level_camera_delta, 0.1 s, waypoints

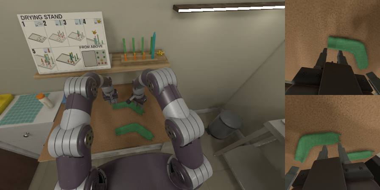R -23 659 472, 0 100 0, 82 0 -57, 36. L -223 660 506, 0 100 7, 97 -2 26, 36. Base. Camera 1539, 0 75 66, 100 0 0

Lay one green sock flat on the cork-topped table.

R493509511501504501500 L500505519501500501500 B500499500
